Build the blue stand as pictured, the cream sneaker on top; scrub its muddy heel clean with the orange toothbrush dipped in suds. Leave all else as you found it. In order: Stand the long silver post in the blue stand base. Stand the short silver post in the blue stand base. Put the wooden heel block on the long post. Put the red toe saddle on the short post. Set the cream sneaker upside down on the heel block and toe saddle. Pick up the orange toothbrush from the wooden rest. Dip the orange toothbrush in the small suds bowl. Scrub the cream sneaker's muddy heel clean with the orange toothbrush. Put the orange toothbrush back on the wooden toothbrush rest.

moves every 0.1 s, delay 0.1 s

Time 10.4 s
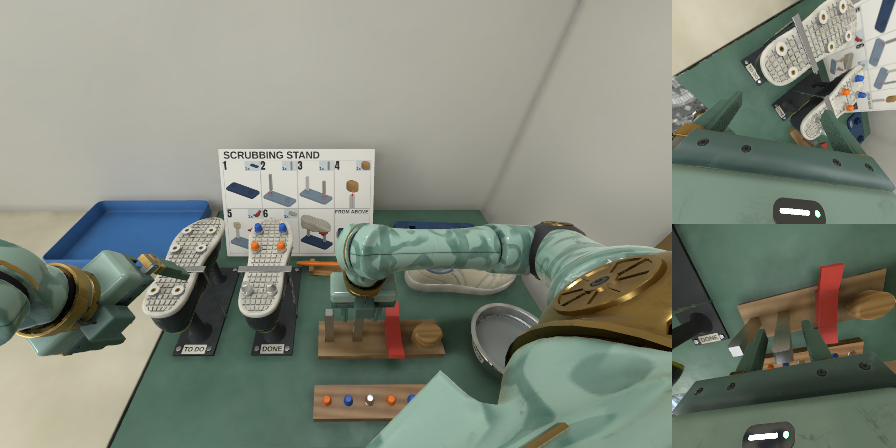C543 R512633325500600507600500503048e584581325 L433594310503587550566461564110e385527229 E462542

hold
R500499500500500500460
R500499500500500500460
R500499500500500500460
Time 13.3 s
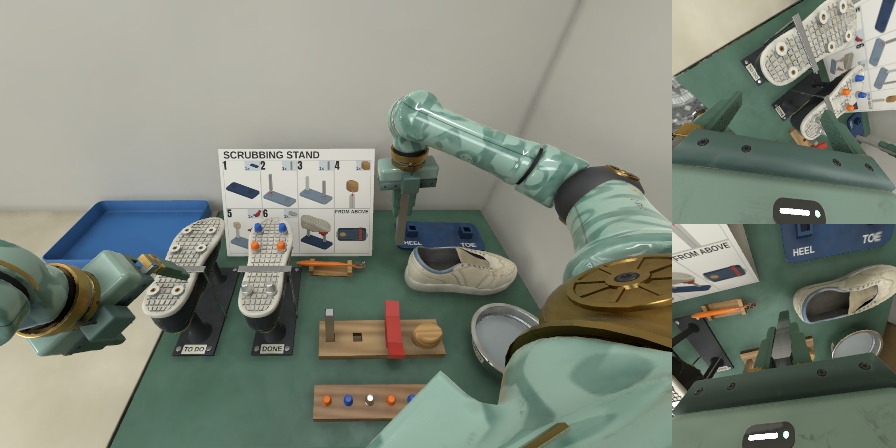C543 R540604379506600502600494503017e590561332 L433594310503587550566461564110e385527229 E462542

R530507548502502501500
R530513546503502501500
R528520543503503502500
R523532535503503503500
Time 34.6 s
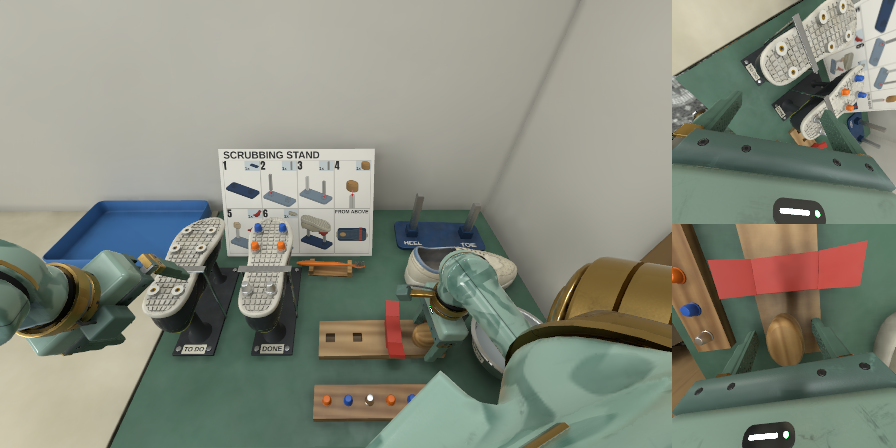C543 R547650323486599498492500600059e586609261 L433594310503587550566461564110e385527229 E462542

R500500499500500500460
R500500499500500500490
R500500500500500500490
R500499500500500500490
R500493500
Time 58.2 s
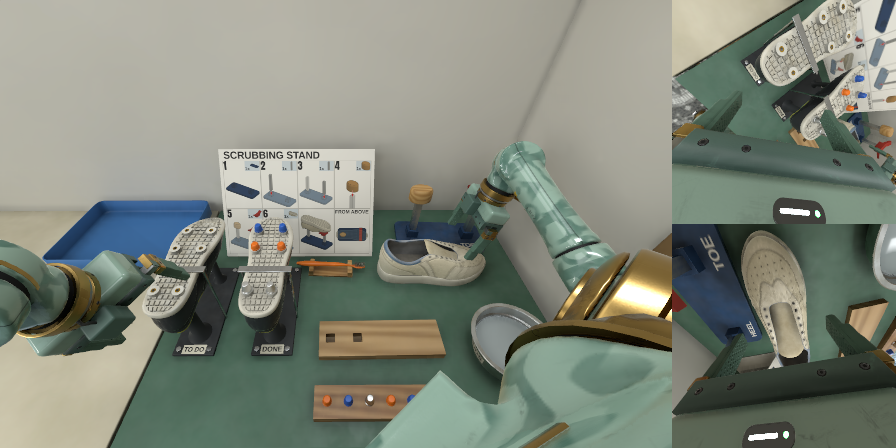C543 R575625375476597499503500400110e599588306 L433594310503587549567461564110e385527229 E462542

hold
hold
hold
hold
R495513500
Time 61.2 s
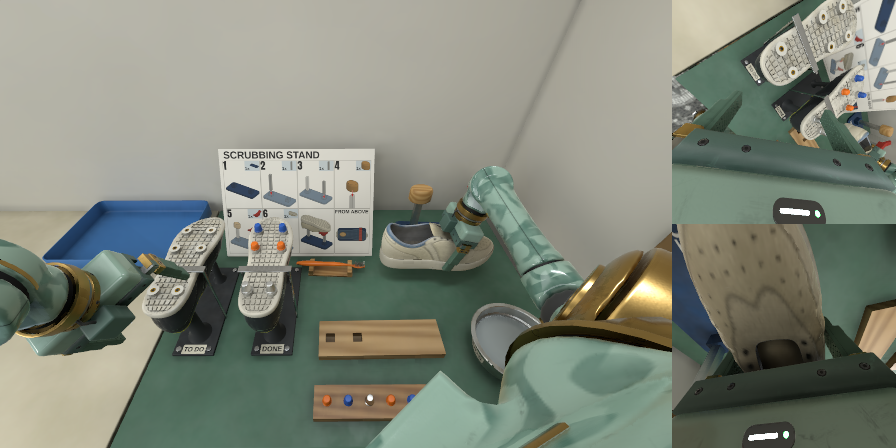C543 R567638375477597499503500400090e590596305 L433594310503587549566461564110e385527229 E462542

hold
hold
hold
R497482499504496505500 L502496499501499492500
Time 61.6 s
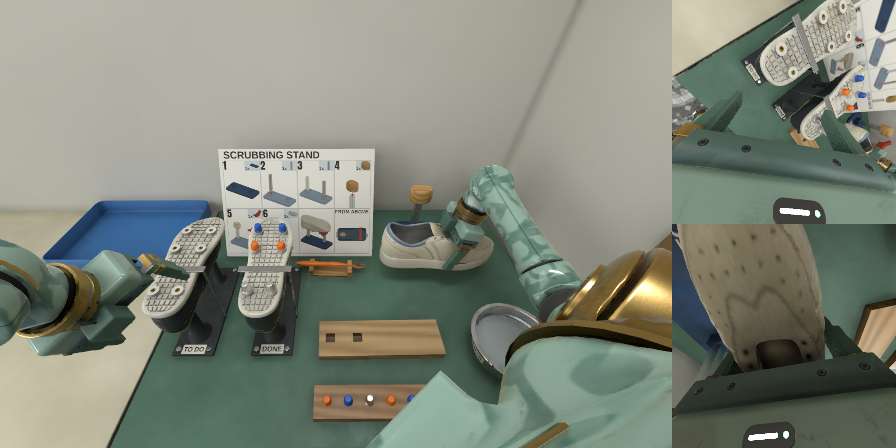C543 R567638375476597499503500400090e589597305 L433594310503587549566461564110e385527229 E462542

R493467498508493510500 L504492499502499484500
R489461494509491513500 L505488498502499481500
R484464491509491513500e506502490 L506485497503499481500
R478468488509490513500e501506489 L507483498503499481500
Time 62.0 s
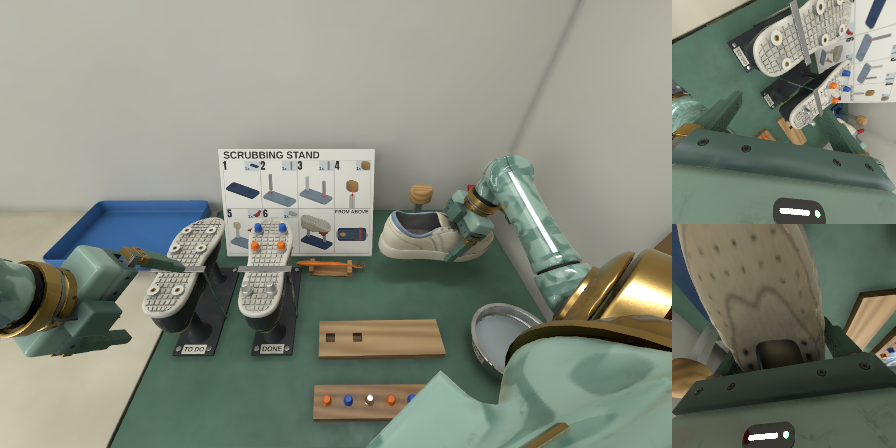C543 R563624373460592507514513402090e593596301 L435589310524582552553444563110e381532222 E462542

R473470485509490513500e499507488 L508482498503499480500
R468471481509490514500e498508487 L509480498503499481500
R464472479509489514500e495510487 L510479496503500482500
R460473477509489514500e491512489 L511479496504501483500
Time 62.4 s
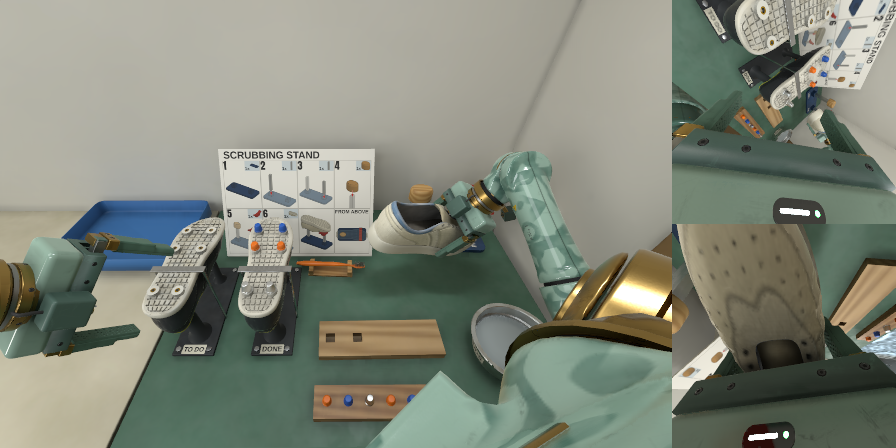C543 R550613366442581511524530408090e592600296 L439581309544570556535429561110e378536215 E462542

R457474476508489514500e487513489 L510479496504501483500
R455474474508489515500e484514491 L510481495503501484500
R452474473508488515500e481514492 L511481494503501485500
R451475473508489514500e477515494 L511482493504501486500
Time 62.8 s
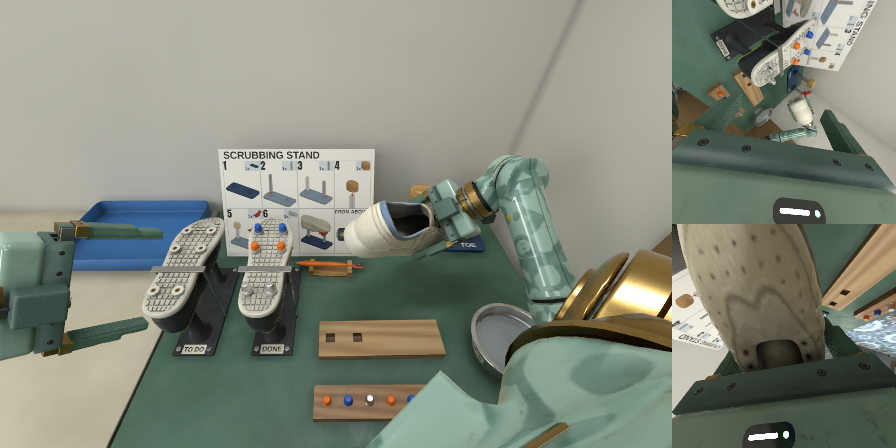C543 R531602355426566509531546417090e586606291 L443573307560555558518420557110e377541210 E462542

R451475474507489514500e474514496 L511483493504501486500
R450474473507489514500e471514497 L510486493503502487500
R450474473507489514500e468513498 L511487494503503488500
R451474474507489514500e466513498 L511488494503503488500
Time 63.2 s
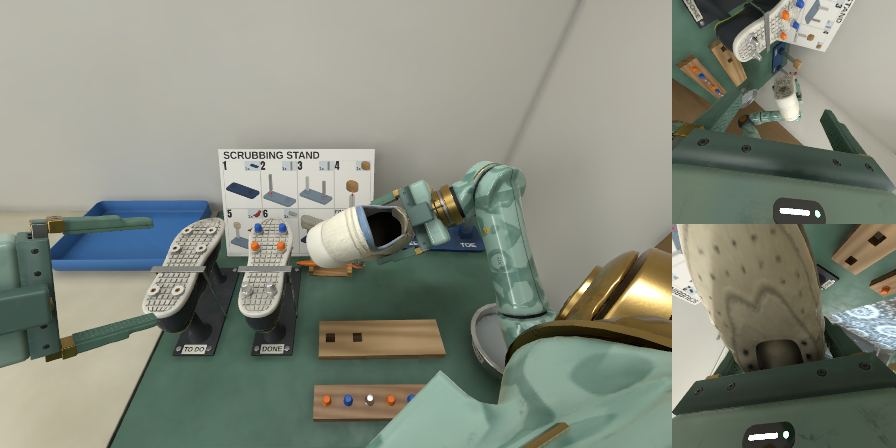C543 R510592344413550503533561428090e573612290 L448566304570539559503415553110e376547206 E462542

R452474474507489515500e463511499 L510490494503503488500
R452473474507489515500e460510499 L510491494503503489500
R452472474506489515500e457507499 L511492494503503489500
R453471474506489515500e455504498 L511493496503504490500
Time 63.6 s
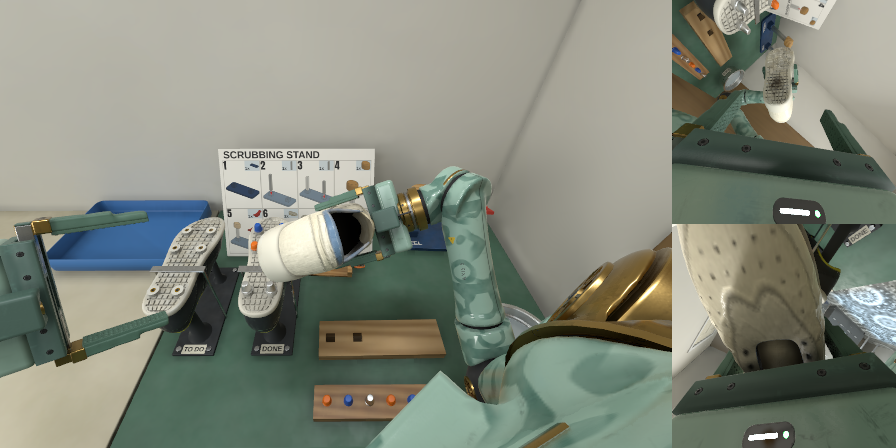C543 R490581333405531492529574440090e557616289 L452562302578524557491413549110e377555205 E462542

R456471475507489515500e454502496 L511495497503504490500
R459471476507489515500e454500495 L510496499502504490500
R463472478506489514500e458498495 L509497500502504491500
R477482485503493509500 L506498500
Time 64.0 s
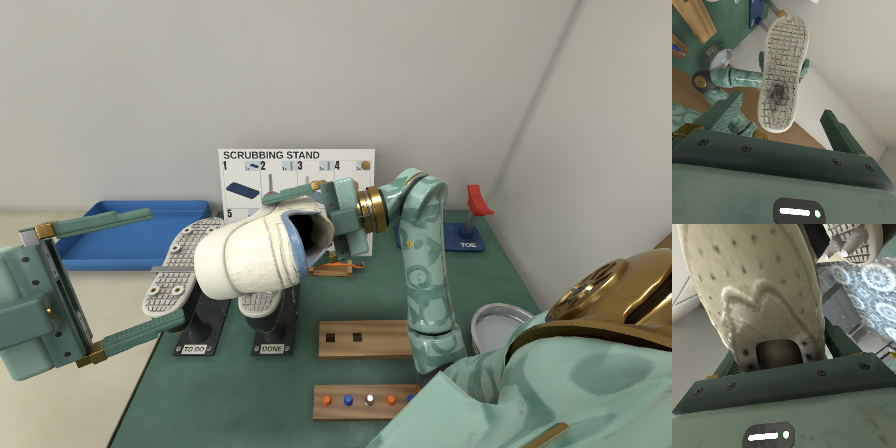C543 R473570323403512479521585452090e538616287 L456561302584511553481414547110e380564206 E462542

R492492494501497504500 L503499500501501498500
hold
hold
hold
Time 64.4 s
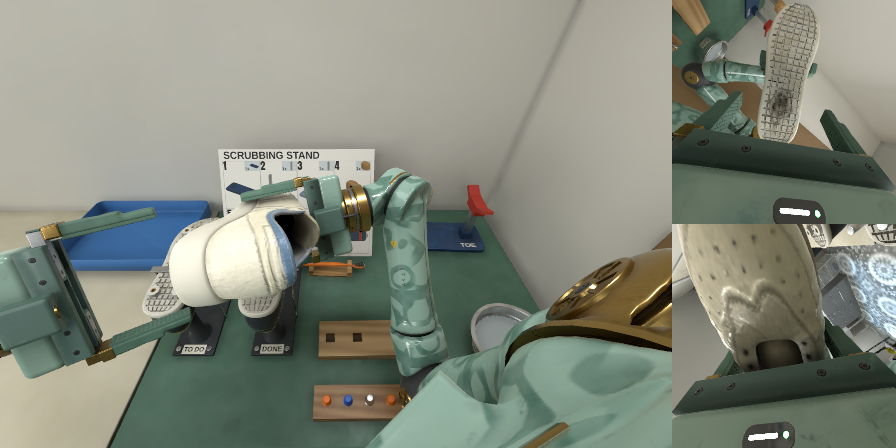C543 R471568321403509477520586453090e536616287 L457561302585509553480414547110e380565207 E462542

hold
hold
hold
hold
L509502507500501500500
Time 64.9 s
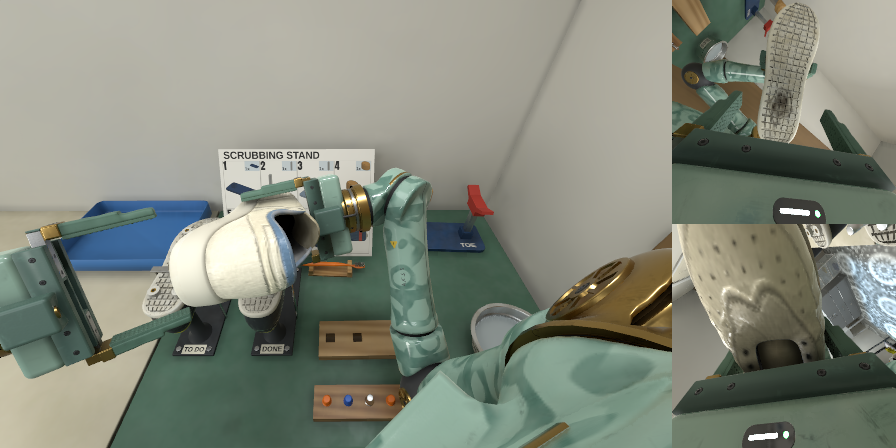C543 R471568321403509477520586453090e536616287 L457561302585509553480414547110e380565207 E462542

L517504516500502500500
L522505520499503499500
L522504518
L523503516500502499500
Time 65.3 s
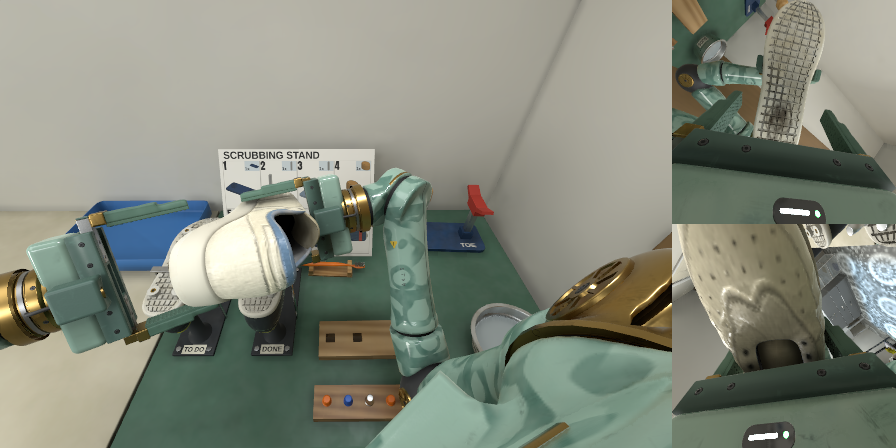C543 R471568321403509477520586453090e536616287 L465563309586509550481414548110e384567217 E462542

L524502514500502499500
L525502514500502499500
L523502513500502500500
L515501507500501500500
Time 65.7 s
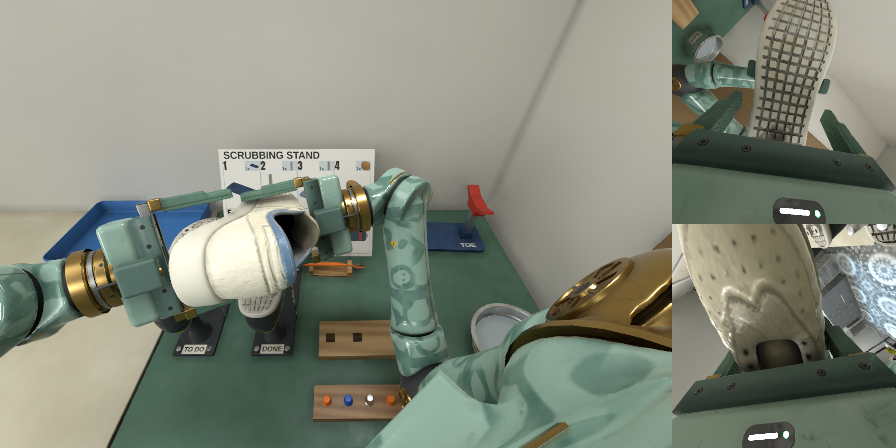C543 R471568321403509477520586453090e536616287 L475564315588508546482415549110e389569228 E462542

L505500501
hold
R500499499
hold
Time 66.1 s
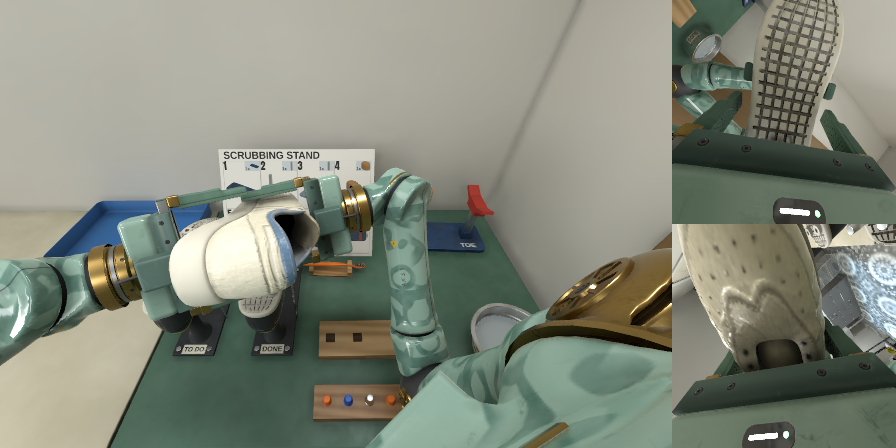C543 R471568321403509477520586453090e536616287 L476564316588507546482415549110e389569229 E462542

L501499500500500500460
L501499499500500500460
L500500499500500500460
L500500499500500500490
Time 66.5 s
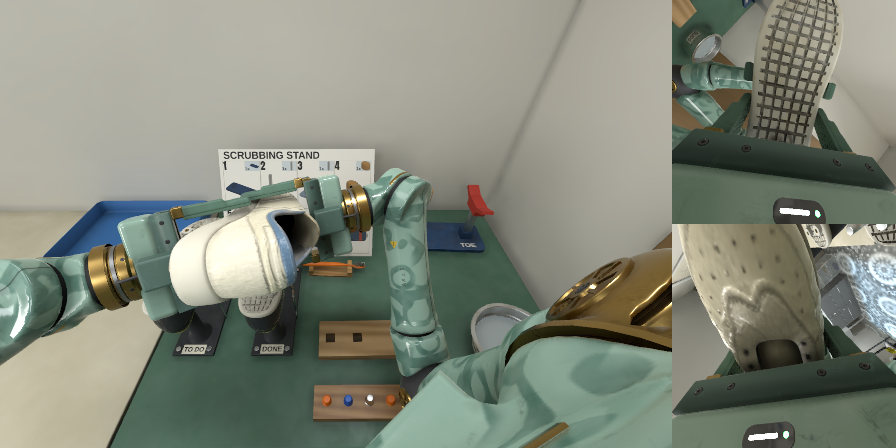C543 R471568321403509477520586453088e536616287 L476564316588507546482415549083e389569229 E462542

R501499499500500500490 L500499500500500500490
L500499500500500500490
hold
R500499499
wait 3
R501499499500500500522
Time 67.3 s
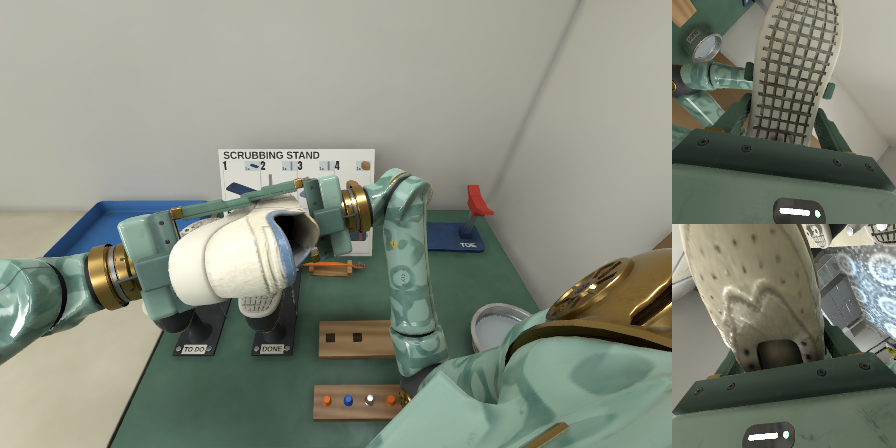C543 R471568321403509477520586453088e536616287 L476564316588507546482415549083e389569229 E462542

hold
hold
L501498499
hold
hold
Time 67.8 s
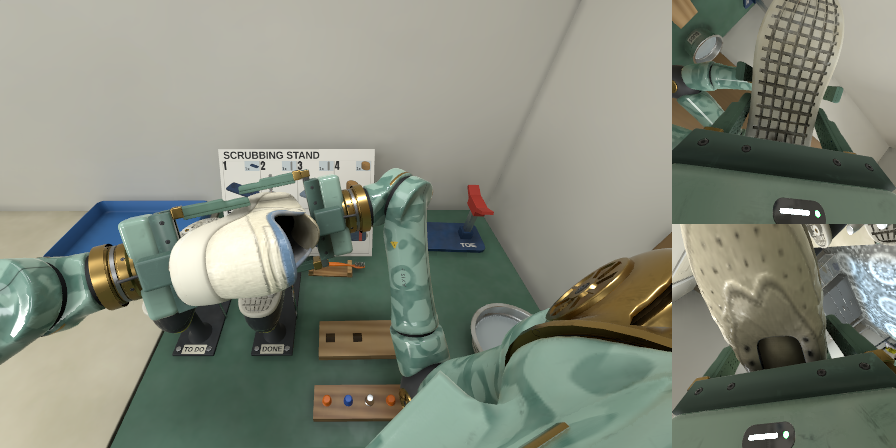C543 R471568321403509477520586453110e536616287 L476564316588508546482415549085e389569229 E462542

R511499502 L490499497
R532497507e528501510 L472501493
R532496505500499499500 L463502484500499503500e488504471
R509496496501498497500 L465500473499498508500e481490465
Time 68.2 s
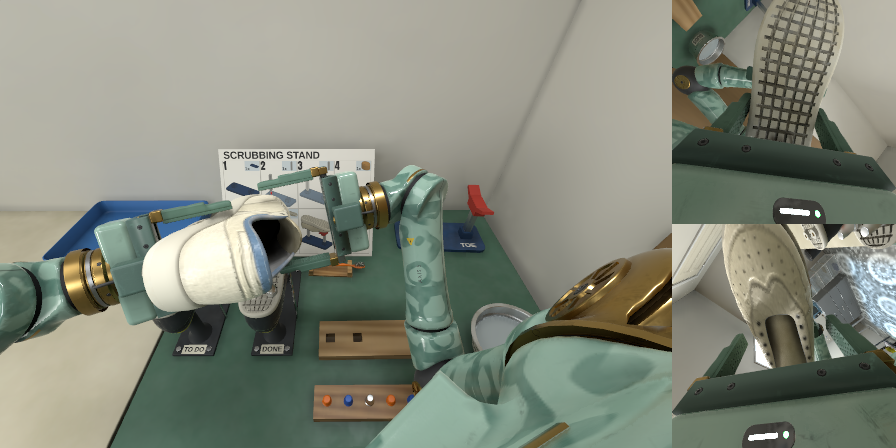C543 R480567323403510476520586453110e545616290 L466565313588510547483415550085e386570222 E462542

R483500486501497495500 L469501464498497511500
R468506480501497495500e481500496 L471508459498498511500
R463510478501497496500e473500487 L474512458498498510500
R463511478501497496500e471500484 L475514458498498510500
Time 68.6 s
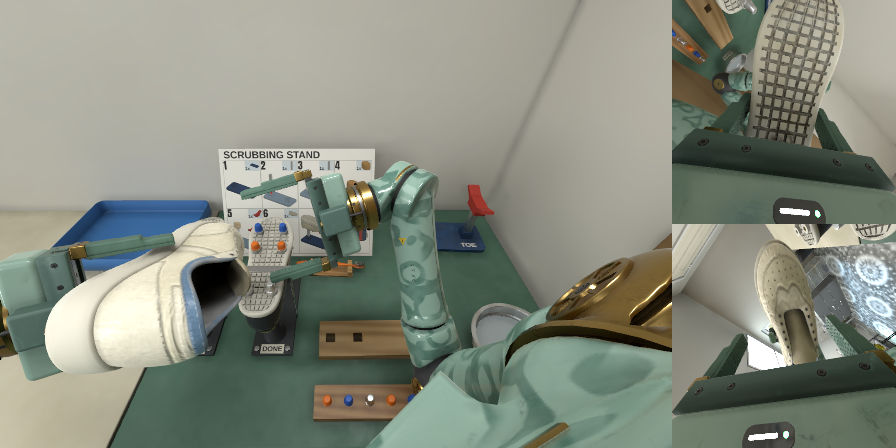C543 R469569316405517472528585455110e539616289 L454568297583525550495415552085e379562203 E462542

R472508483500498496500e478499488 L481510467499499508500
R486504492500499498500 L491505483
R497501499 L499500496500500501500
L502499501
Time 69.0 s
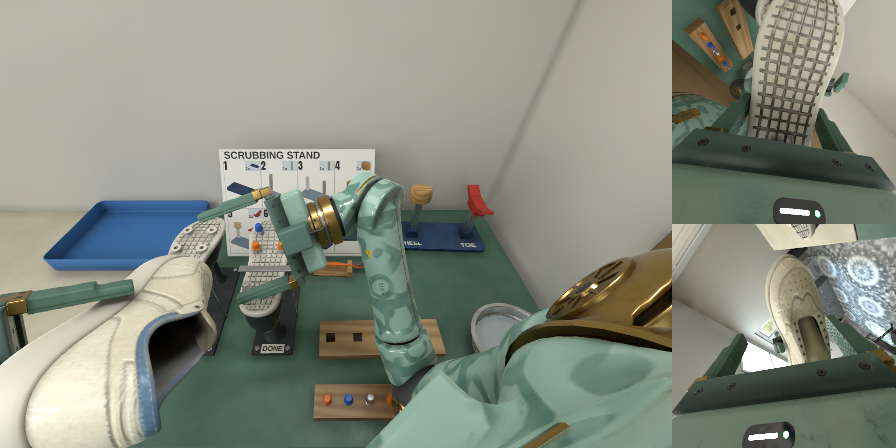C543 R462572312407520471532584456110e533616286 L449571289580532550500415553085e377559193 E462542

hold
hold
R500499499
hold
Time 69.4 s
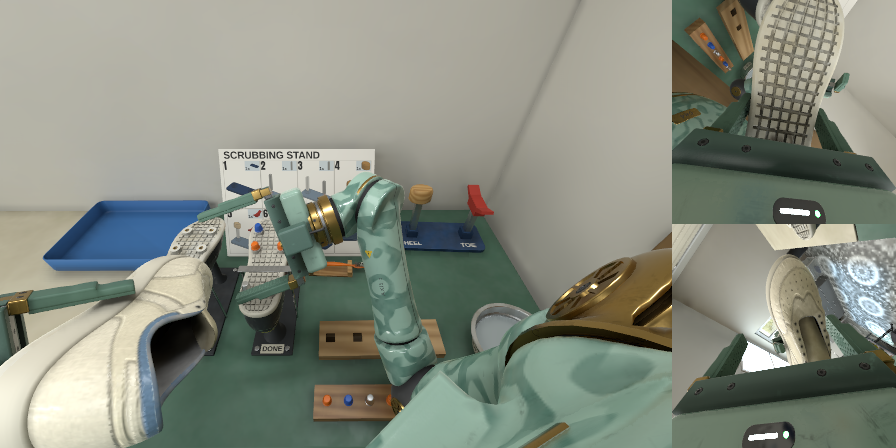C543 R462572312406520471532584456110e533616286 L449571289580532550500415553085e377559194 E462542

L500498499
L500498499
hold
hold
hold
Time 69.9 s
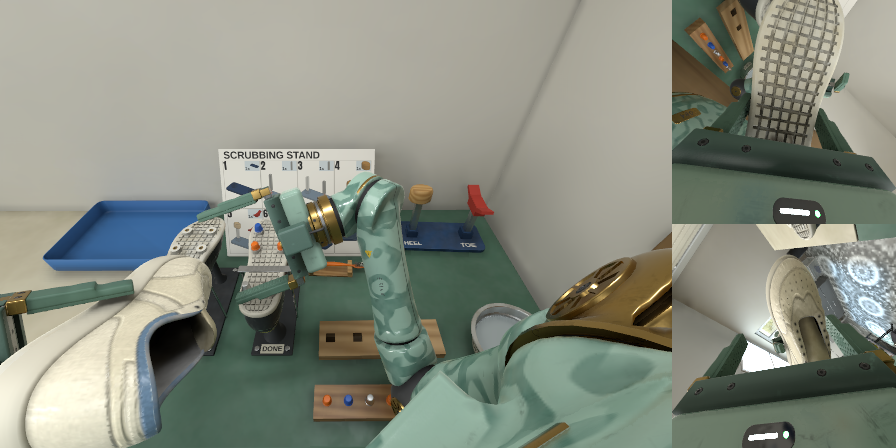C543 R462571312406520471532584456110e533616286 L449571289580532550500415553085e377559193 E462542

B500500497
B500501492
B500501486
B499501481
B499501475
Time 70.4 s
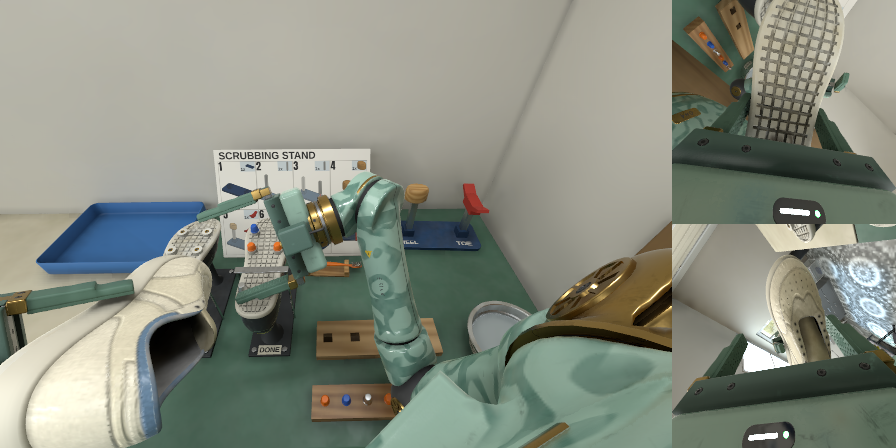C543 R462571312406520471532584456110e533616285 L449571289580532550500415553085e377559194 E462542

B499502469
B500502464
B499503459
B499503454
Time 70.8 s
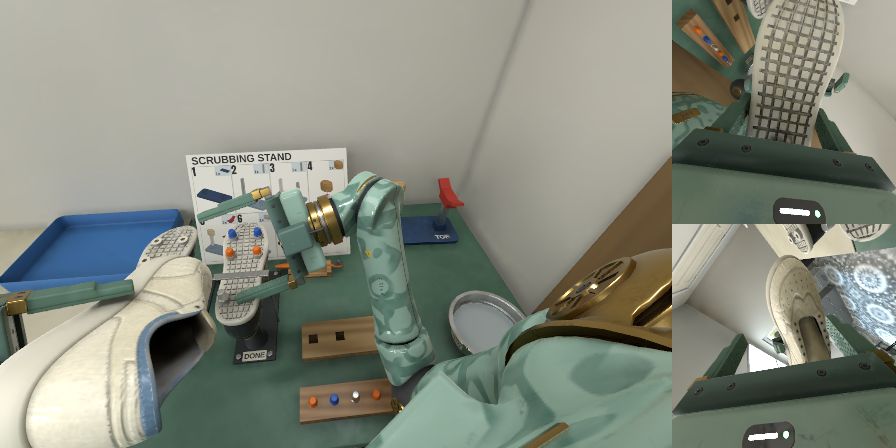C543 R462571312406520471532584456110e534616285 L449571289580532550500415553085e377559196 E462542

B499503449
B499503445
B499504440
B499504436
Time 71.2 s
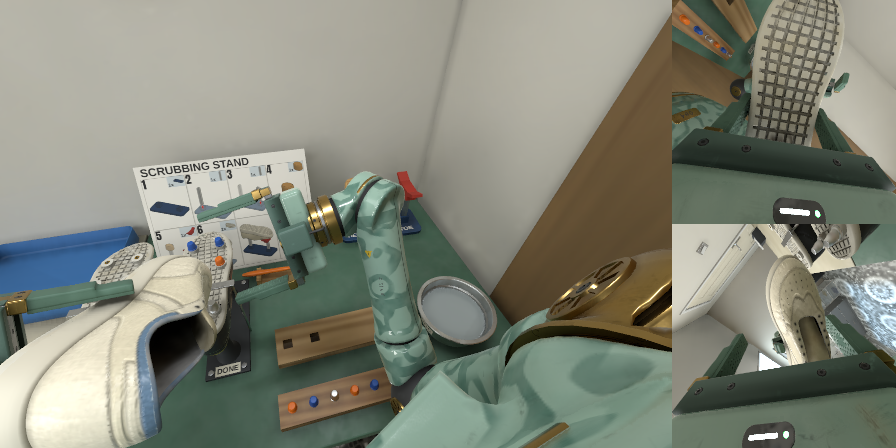C543 R462572312406520471532584456110e534616285 L449571289580532550500415553085e376559196 E462542

B498505432
B498505429
B498505425
B499504422
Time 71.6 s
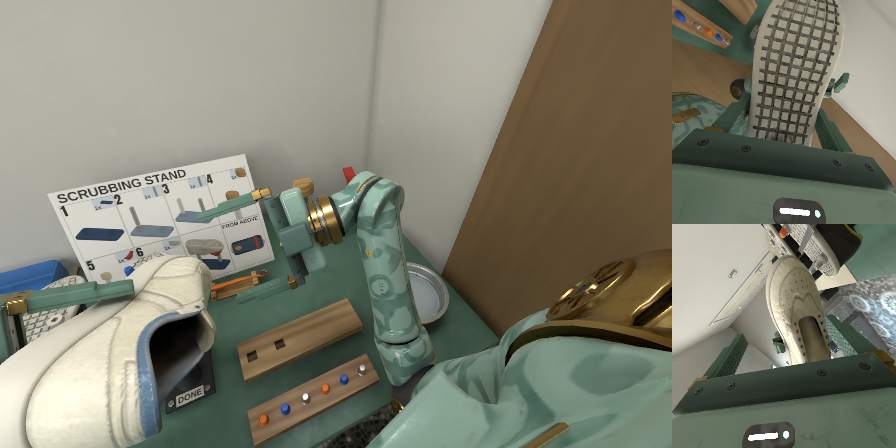C543 R462571312406520471531584456110e534616285 L449571289580532550500415553085e376559197 E462542

B499505420
B498505418
B498505416
B498506414
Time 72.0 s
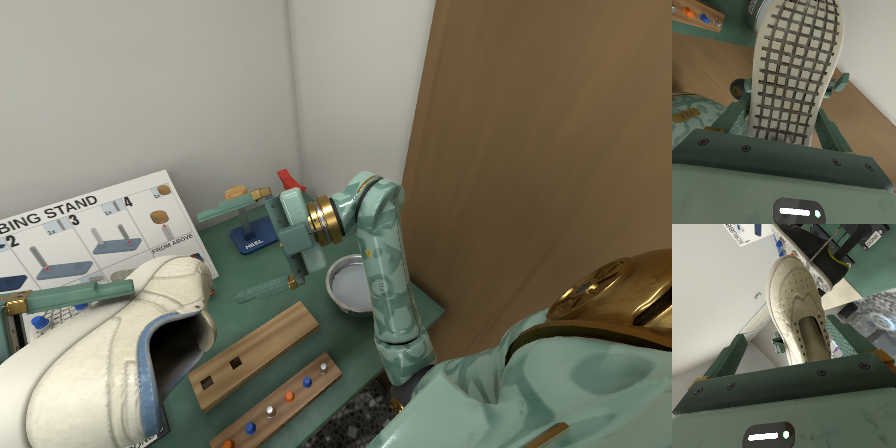C543 R462572312406520471532584456110e535616285 L449571289580532550500415553085e376559197 E462542

B498506413
B499506412
B499505412
B498505412
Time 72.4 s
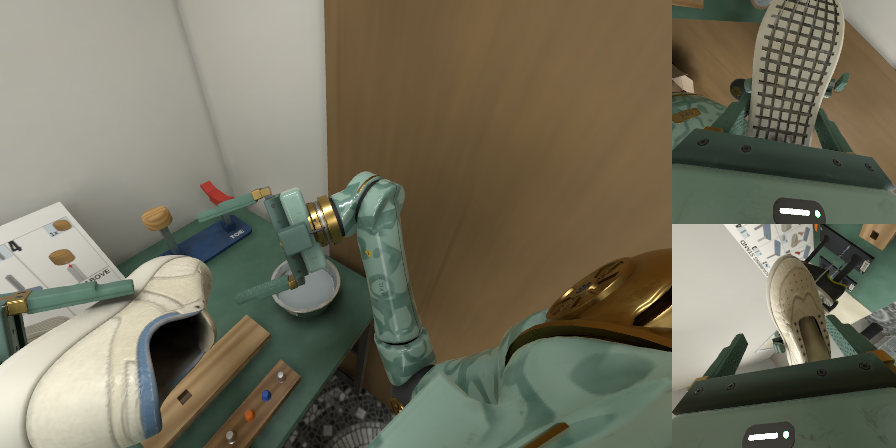C543 R462571312406520471532584456110e533616286 L449571289580532550500415553085e377559194 E462542

B498505413
B498506413
B498506414
B498506416
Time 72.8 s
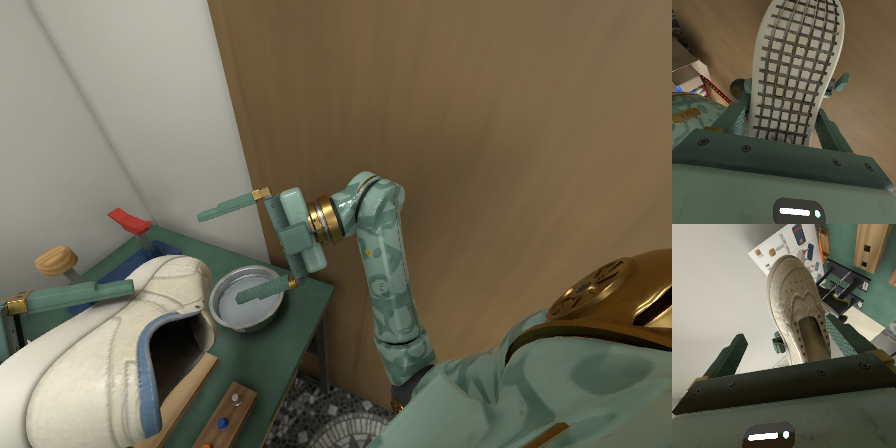C543 R462571312406520471531584456110e532616286 L449571289580532550500415553085e377559193 E462542

B499505418
B499505420
B499505423
B498505425
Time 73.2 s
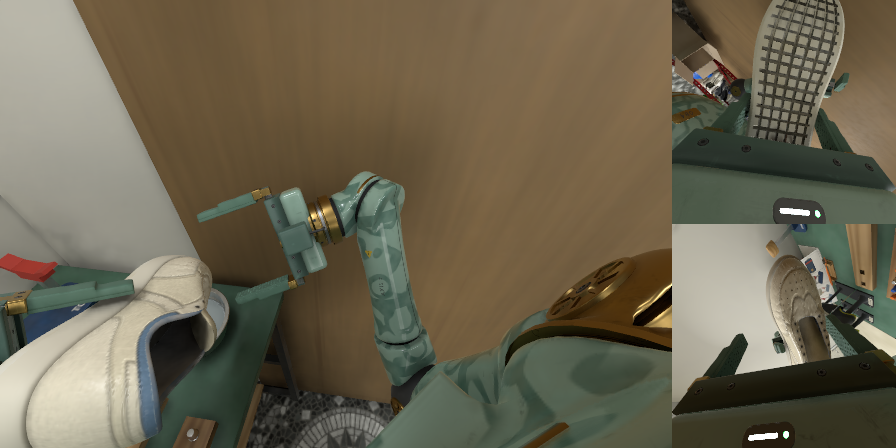C543 R462572312406520471531584456110e534616285 L449571289580532550500415553085e376559197 E462542

B498504429
B499504433
B499504436
B499504440
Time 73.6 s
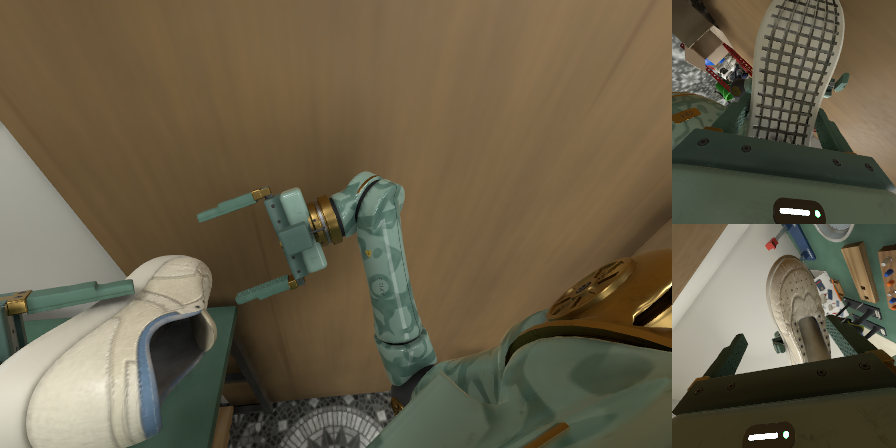C543 R462571312406520471531584456110e532616286 L449571289580532550500415553085e377559194 E462542

B499504444
R501499499 B499503449
B499503454
B499502460
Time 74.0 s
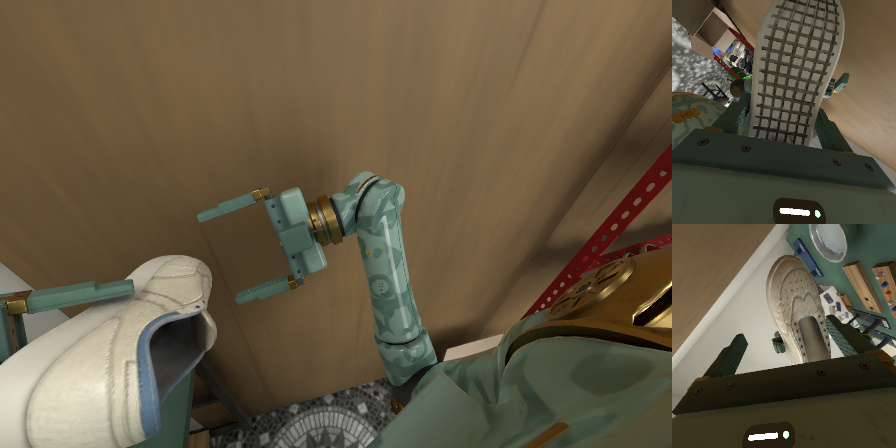C543 R462571312406520471531584456110e533616286 L449571289580532550500415553085e377559194 E462542

B499502464
B499502470
B499502475
B500501481
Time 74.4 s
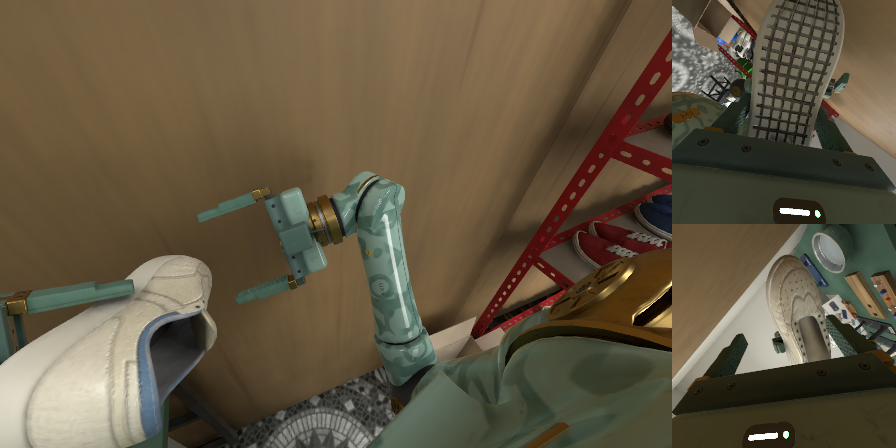C543 R462571312406520471531584456110e533616285 L449571289580532550500415553085e377559194 E462542

B500501487
B500500492
hold
hold
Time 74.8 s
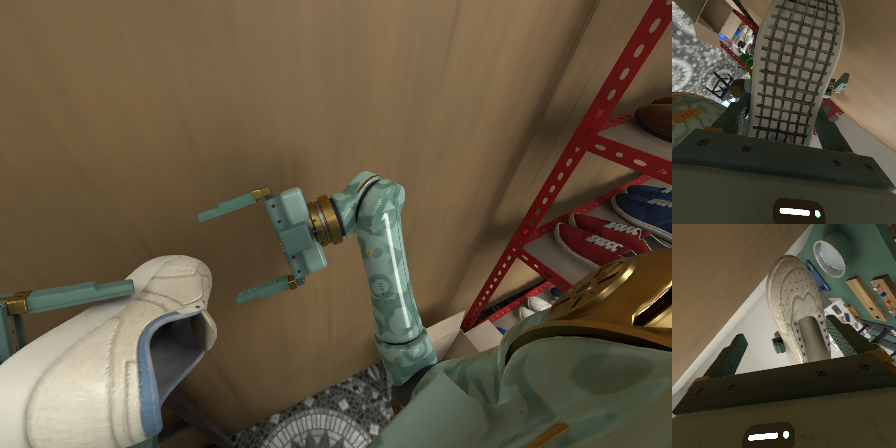C543 R462571312406520471532584456110e533616286 L449571289580532550500415553085e377559193 E462542

hold
L500500499500500500500
E514499
E541497
